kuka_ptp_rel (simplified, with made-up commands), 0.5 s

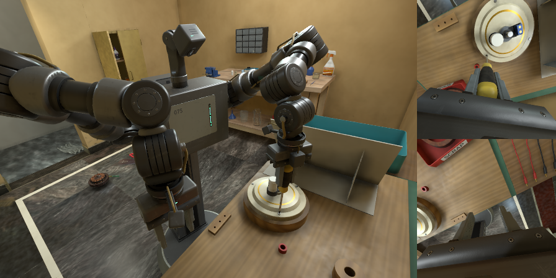R joints 135 33 -126 111 -69 31 -18, 490 -271 247, 1 0 -100, 0 -100 0, 56. L joints 124 7 -113 95 -69 32 158, 516 70 228, 0 0 -100, 32 95 0, 29. Torso joints 689. Base. Camera 783 -356 634, -74 47 -48, 57 82 -7

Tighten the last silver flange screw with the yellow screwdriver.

R: PTP_REL {A1 0.00, A2 -0.04, A3 -0.02, A4 -0.10, A5 -0.02, A6 0.06, A7 -0.07}
L: PTP_REL {A1 5.04, A2 -2.41, A3 -8.01, A4 2.19, A5 10.52, A6 3.27, A7 -58.00}
L: GRIP(0.0)
